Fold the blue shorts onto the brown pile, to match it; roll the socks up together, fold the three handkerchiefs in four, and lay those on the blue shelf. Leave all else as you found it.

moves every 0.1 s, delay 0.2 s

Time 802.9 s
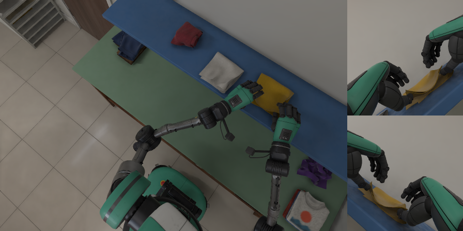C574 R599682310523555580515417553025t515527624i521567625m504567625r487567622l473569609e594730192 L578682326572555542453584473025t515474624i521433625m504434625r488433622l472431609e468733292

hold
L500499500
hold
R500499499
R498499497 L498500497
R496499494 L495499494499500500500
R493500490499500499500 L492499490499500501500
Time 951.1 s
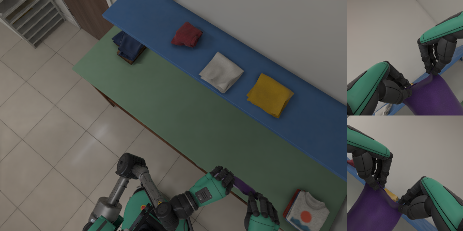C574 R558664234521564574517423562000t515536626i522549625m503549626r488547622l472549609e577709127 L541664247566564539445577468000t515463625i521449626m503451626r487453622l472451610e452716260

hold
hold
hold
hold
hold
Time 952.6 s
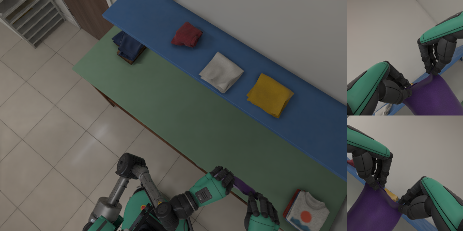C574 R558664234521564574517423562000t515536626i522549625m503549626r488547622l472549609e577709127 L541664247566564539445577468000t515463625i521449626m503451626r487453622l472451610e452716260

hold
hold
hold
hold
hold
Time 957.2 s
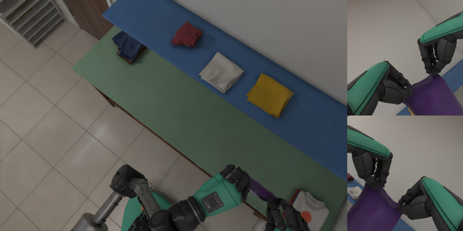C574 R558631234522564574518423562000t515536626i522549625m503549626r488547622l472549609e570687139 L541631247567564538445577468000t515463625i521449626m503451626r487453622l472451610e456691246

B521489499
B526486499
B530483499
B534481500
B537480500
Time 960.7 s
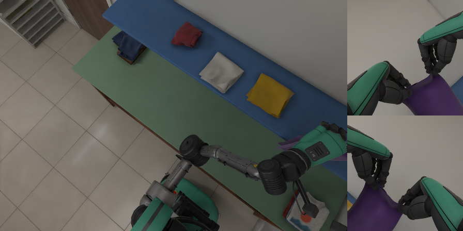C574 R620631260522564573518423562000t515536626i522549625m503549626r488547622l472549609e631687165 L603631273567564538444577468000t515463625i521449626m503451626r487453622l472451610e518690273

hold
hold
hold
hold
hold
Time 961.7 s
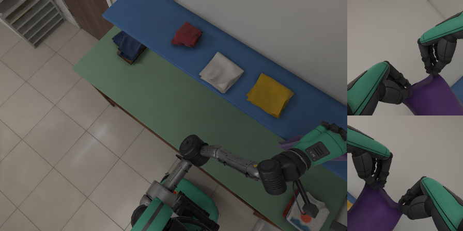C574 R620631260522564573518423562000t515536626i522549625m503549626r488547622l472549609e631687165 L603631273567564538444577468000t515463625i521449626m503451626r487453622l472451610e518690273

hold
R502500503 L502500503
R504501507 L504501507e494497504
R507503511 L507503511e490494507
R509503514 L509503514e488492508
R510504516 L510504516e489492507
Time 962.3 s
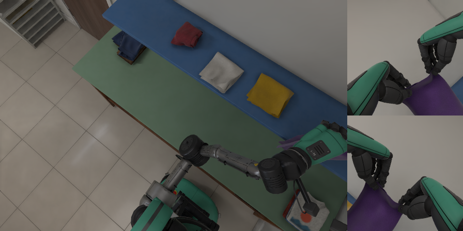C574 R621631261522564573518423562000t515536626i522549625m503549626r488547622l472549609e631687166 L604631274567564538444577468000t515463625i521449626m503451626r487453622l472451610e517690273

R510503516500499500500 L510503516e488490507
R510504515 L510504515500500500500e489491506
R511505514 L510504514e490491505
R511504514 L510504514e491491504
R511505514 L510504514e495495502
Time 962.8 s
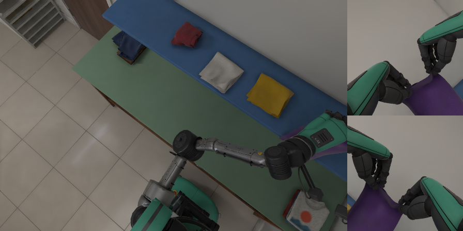C574 R626633269521565573518424562000t515536626i522549625m503549626r488547622l472549609e630688169 L609633282566564538444577468000t515463625i521449626m503451626r487453622l472451610e511686277

R510505514 L510505515
R510506514 L510505514500500500500
R510506514 L510506514
R511506514 L510506514
R510506514 L510507514
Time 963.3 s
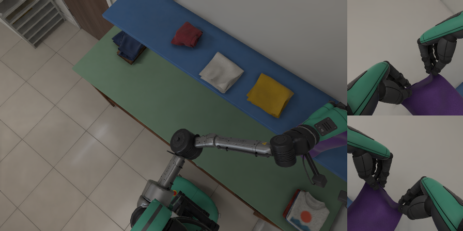C574 R632635276521565573518424562000t515536626i522549625m503549626r488547622l472549609e629689172 L615635289566564538444577468000t515463625i521449626m503451626r487453622l472451610e509684277

R510507514 L511507513
R510507513 L511507513
R510507513 L510508514
R510507513 L510508514
R510508514 L510508514
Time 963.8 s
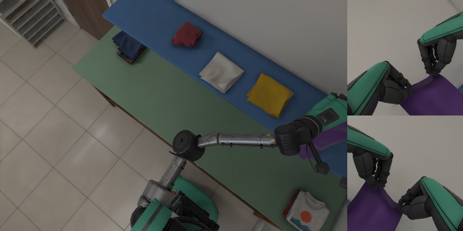C574 R637639283521565573518424562000t515536626i522549625m503549626r488547622l472549609e627690176 L620639297566564538444577468000t515463625i521449626m503451626r487453622l472451610e512685276

R510508513 L510507513
R510508513 L510508513
R510508513 L510508513
R510509513 L509508513
R510509513 L509508513
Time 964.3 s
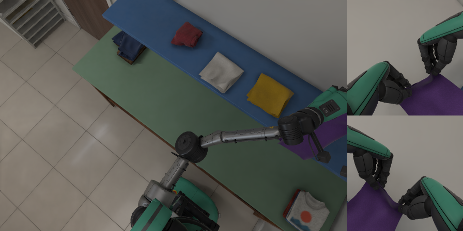C574 R643643290521564573518424562000t515536626i522549625m503549626r488547622l472549609e626690179 L626643304566564538444577468000t515463625i521449626m503451626r487453622l472451610e514685275

R510509513 L509509513
R509509513 L510509513
R509509513 L510509512
R510509512 L509509512
R509510512 L509510512
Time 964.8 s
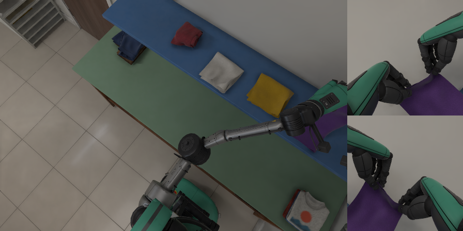C574 R648648297521564573518424562000t515536626i522549625m503549626r488547622l472549609e624691183 L631648311566564538444576468000t515463625i521449626m503451626r487453622l472451610e517685273

R509510512 L509510512
R509511512 L509510512
R508509510 L507510511
R507508508 L506509509
R505506506 L505506507
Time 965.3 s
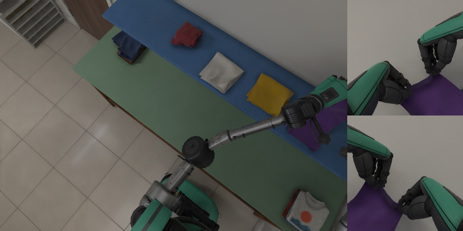C574 R653653304521564574518424562000t515536626i522549625m503549626r488547622l472549609e621691187 L636653317566564538444576468000t515463625i521449626m503451626r487453622l472451610e520684270

R503504505 L504504505
hold
R500500500
hold
hold
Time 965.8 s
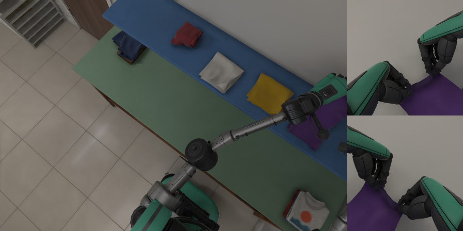C574 R656656307521564574518423562000t515536626i522549625m503549626r488547622l472549609e620690189 L639657320566564538444577468000t515463625i521449626m503451626r487453622l472451610e522683268

hold
R501502501 L501502501
R502506503 L502506503
R503510504501499500500 L503510504501500499500
R503513504 L503513504
R503514503501500499500 L503514503
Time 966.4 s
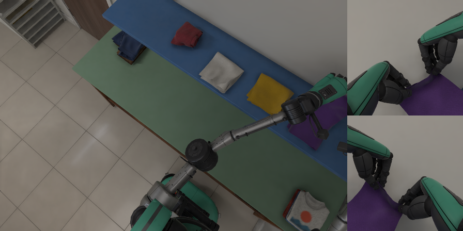C574 R656658307521564574518423562000t515536626i522549625m503549626r488547622l472549609e620691190 L639658321567564538444577468000t515463625i521449626m503451626r487453622l472451610e523684268

R501514501501500499500 L501514501500499499500
R500515499 L499515499
R499516498501500500500 L498516498501500499500
R498515497e505512491 L498515497e492513507
R497514496501500500500e505512491 L497514496
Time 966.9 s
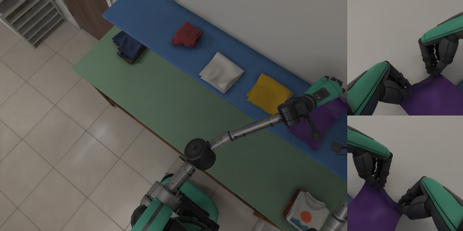C574 R657666308521563575517422560000t515536626i522549625m503549626r488547622l472549609e620696189 L640666322567563540446578468000t515463625i521449626m503451626r487453622l472451610e522689269

R496511494501500500500e505511490 L496512495500500499500
R494508493 L495509493
R492506491 L493507491
R491506489501500500500 L491505488501500500500
R490505487 L490504487501500499500
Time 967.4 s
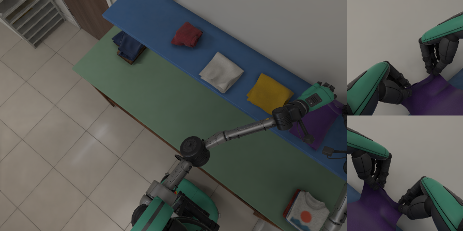C574 R656672306522561576517421559000t515536626i522549625m503549626r488547622l472549609e622702184 L638672320568561540447579469000t515463625i521449626m503451626r487453622l472451610e518697272

R490505486 L490504486
R490504487500499500500 L490505487
R491504488501499500500 L491505487
R491504488 L491505488500500499500
R491505488501500500500 L491504488
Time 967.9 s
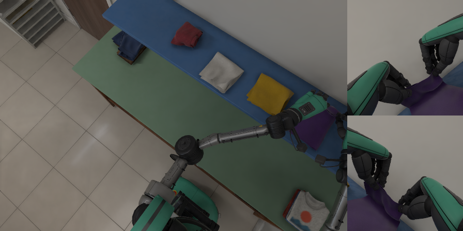C574 R650674299522560577516420558000t515536626i522549625m503549626r488547622l472549609e625709177 L633675313569560541448580470000t515463625i521449626m503451626r487453622l472451610e512706275

R491504488 L491504488501501499500
R491504488501500499500 L491503488
R491503488 L491504488501500499500
R491504488501500500500 L491503488
R491504488 L491505488
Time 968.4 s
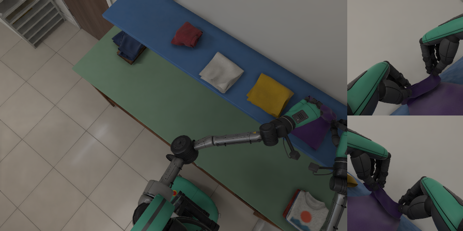C574 R645677293523558578516419556000t515536626i522549625m503549626r488547622l472549609e626715171 L628677307570558541450581471000t515463625i521449626m503451626r487453622l472451610e508712276

R491505489501500500500 L491504488500500499500e491508502
R491504488 L491505488
R491505488501499500500 L491505488501500499500
R491504488501499500500 L491504488
R491504488502500500500 L491504488501500499500
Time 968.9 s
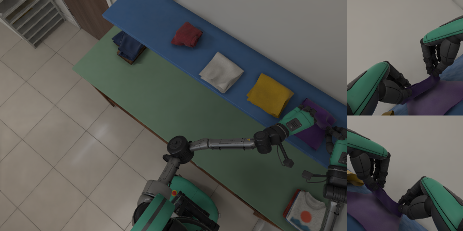C574 R641679287522557579516418555000t515536626i522549625m503549626r488547622l472549609e626719165 L623679301571557542451582471000t515463625i521449626m503451626r487453622l472451610e504717276

R491504488 L491505488
R491505489501500499500 L491505488501500499500
R491504489501500499500 L491504489
R491504489 L492504489501501499500
R492504489501500500500 L492504489
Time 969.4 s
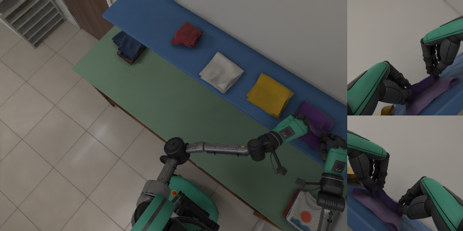C574 R636682281523555580515416553000t515536626i522549625m503549626r488547622l472549609e625724159 L619682295572555543453584473000t515463625i521449626m503451626r487453622l472451610e500722275

R493504490 L493504490500500499500
R494503493501500500500 L495503493500500499500
R496501495501500500500 L497502495500500499500
L498501498
L499500499
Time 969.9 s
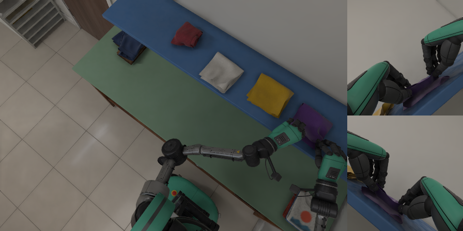C574 R633683277523553581515415551000t515536626i522549625m503549626r488547622l472549609e624727156 L616683291573553543454585474000t515463625i521449626m503451626r487453622l472451610e498726275

R500500500
hold
Ri499495498 Lt501479492m502506497
R501500499t500508497i499500500m501501499r499505501l499505501 L500499500t501486495i500506497m501501498r500495501l499496500
R501499499t500499499i500510502m501510500r499510500l499512501 L500498500t500499498i500492501m501490500r499486501l499489500
R501498499t500492499i500516501m501513500r499521502l500518500 L499497500t499509499i500487500m500487500r500484500l500483500
R501498499t500490499i500517500m500514499r500515500 L499497500t499512500i500483501m501486500r501489499l501486500
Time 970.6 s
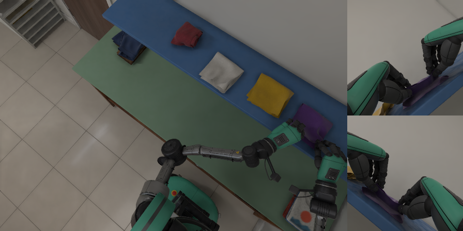C574 R633683277523553581515415551000t515536626i521549625m503550626r488548622l472550609e624727155 L615683290573553543454585473000t516463625i521449626m504450626r487452622l472450610e498726274

R501498500m500509500r501508499l501506499 Li500490499m500490500r501492499l500493500
R500498500t500497500i500505499r501502498l501504500 L500498500t500504500m500495499l501496500
R500497500e502496499 L500497500i500501499m500499500
Rl500502500 L500497500
R500498499 L499498500
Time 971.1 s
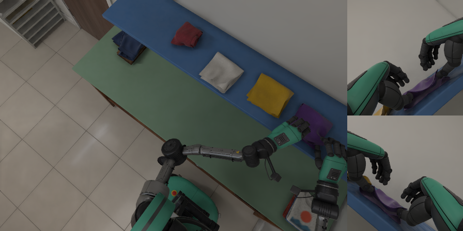C574 R633682276523553581515415551025t515527624i521567626m504566625r488566621l472567609e624727155 L615682290573553543454585473025t515473624i521433625m504433625r488434621l472433610e498726275

hold
hold
R500499500
hold
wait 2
R498499498 L498499498
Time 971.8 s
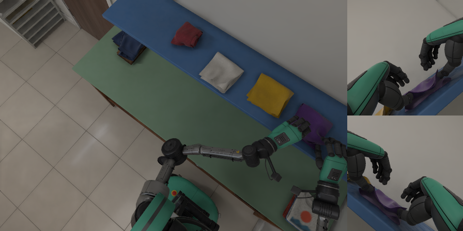C574 R634682276523553581515415551025t515527624i521567626m504566625r488567621l472569609e625725155 L615682291573553543454585473024t515473624i521434625m504434626r488433621l473431610e498725275

R496499495 L496499495
R494499492 L494499492
R493499490 L493500491
R492500489 L492499490500501500500e494501502
R492499489 L491499490e493500503
R492499490 L491499490
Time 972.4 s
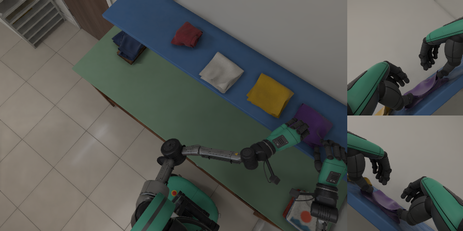C574 R631682273523553581515415551025t515527624i521567626m504566626r488567621l472569609e625726153 L613681288573553543454585473024t515473624i521434625m504434626r488433621l473431610e497726275

R493499490 L491500490
R492499489 L492499490
R493498488 L492498490
R493498489 L491498489
R492498489 L491498490500500501500
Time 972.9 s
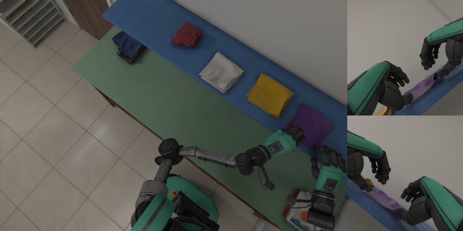C574 R627681268523553581515415551025t515527624i521567626m504566626r488567621l472569609e625727148 L608681283574553542454585474024t515473624i521434625m504434626r488433621l473431610e494727275

R492498489499500500500 L491498490
R493498489 L491498491
R493498490 L491498490499500501500
R493498490 L492497490
R493497489499500500500 L492496490
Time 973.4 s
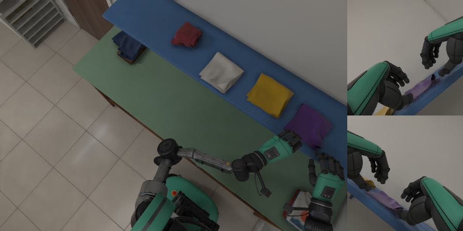C574 R623680262523554581515416552025t515527624i521567626m504566626r488567621l472569609e625727143 L603680277573554542453584474024t515473624i521434625m504434626r488433621l473431610e493728275

R493496489 L492496490500500501500
R493496489498500500500 L491496491
R493496490 L492496491499500501500
R493495490499500501500 L492495491e500495503
R494495490499500501500e503492493 L492494491499500501500
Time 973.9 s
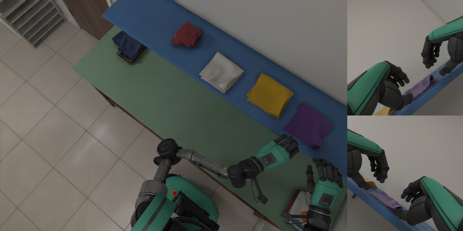C574 R620679256523555580515417553025t515527624i521567626m504566626r488567621l472569609e625725140 L599679272572555542452584473024t515473624i521434625m504434626r488433621l473431610e493728275

R495494491 L493495492
R495494492499500500500 L494495493500500501500
R496496494499500500500 L495496494500500501500
R497497496 L496497496
hold
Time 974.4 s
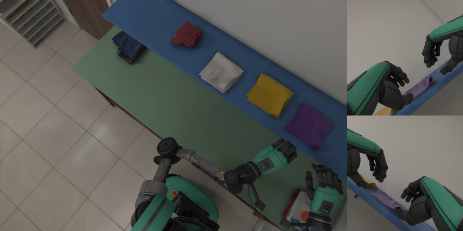C574 R617677252523556579515417554025t515527624i521567626m504566626r488567621l472569609e626722138 L596677269572556541451583472024t515473624i521434625m504434626r488433621l473431610e493726276

R499499499
hold
hold
R500499499t500498500i500502500m500502500r500503500l500502500 L499499499t500503500i500497500m500497500r500497500l500497500
R499499498t500492500i500508500m500508500r500508500l500508500 L498498498t500508500i500491500m500491500r500491500l500491500
R499498496499500500500t500487500i500513500m500513500r500513501l500511500 L496497498499500501500t500513500i500486500m500486500r500487500l500487499
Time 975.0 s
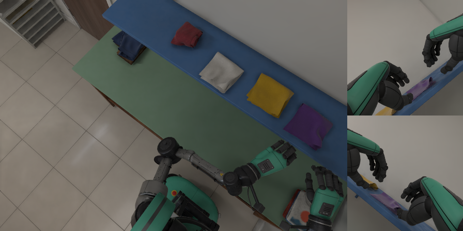C574 R616676251523557579515418555025t515527624i521567626m504567626r488567621l472569609e627722137 L595676268571557541451582472025t515473624i521433625m504433626r488432621l473431610e494726276

R498497495t500483500i500516500m500516500r500514501l500516500 L495497497t500517500i500484500m500484500r500486501l500484499
R498496494t500482500i500517500m500517500r500516500l501514499 L495497496t500518500i500483500m500483500r500484500l500484498
R498497494t500482500i500517500m500517500r500518500l501513497 L495497496t500518500i500483500m500483500r500483500l500485496
R498497494499500501500t500486500i500514500m500514500r500515499l500510497 L495497497t500514500i500487500m500487500r500485500l500489496
R498497494 L495497497
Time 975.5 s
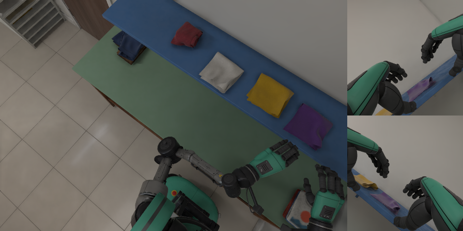C574 R615675249523557579515418555067t515506625i521588626m504588626r488587622l473589609e627720136 L593675266571558540450582471068t515494624i521411626m504411626r488412622l472409608e494725277

R498496495l499504498 L495497497500499501500
R499497495l500503499 L495496497
R498497494 L496496496
R498497494l500501500 L496497497499500500500
R498497495499500500500 L496497497
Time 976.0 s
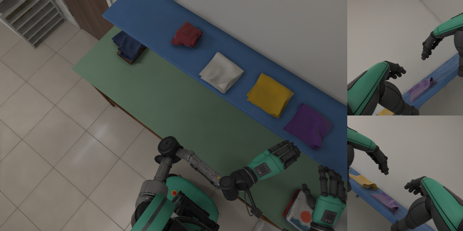C574 R614673246522558578516419556089t515495625i521599626m504599626r488599621l472599605e627719134 L590673265570558541449581471089t515506624i521401626m504402626r488400622l472400605e494724277

R499497496 L496497498
R499498497 L497498498500500501500
R499499498 L498499498
L499499499
R500499499
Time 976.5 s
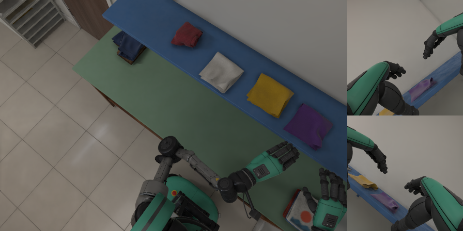C574 R614672244522559578516419557089t515495625i521599626m504599626r488599621l472599605e628717132 L588672263570559540449581470089t515506624i521401626m504402626r488400622l472400605e495723277

hold
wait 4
B496500500
B485500500
L498499498 B469500501
B455500502
